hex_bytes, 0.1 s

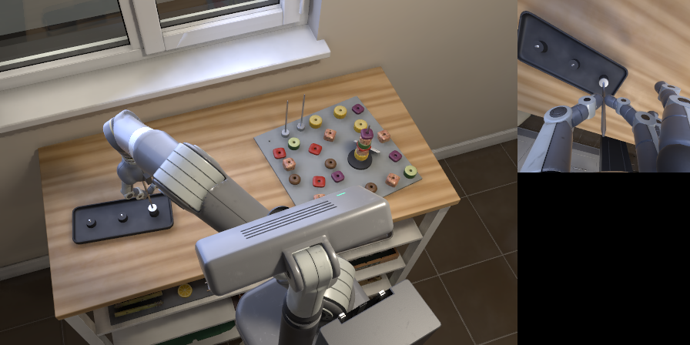R -322 1287 769, 0 100 0, 80 0 60, 0, tips 0 -13 175, 30 95 176, 0 10 177, -30 95 176. Base. Camera 2266, 0 84 54, 100 0 0

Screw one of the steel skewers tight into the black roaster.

7FF8048008047FCACBFFF800800800800800800800800800800800800800800800
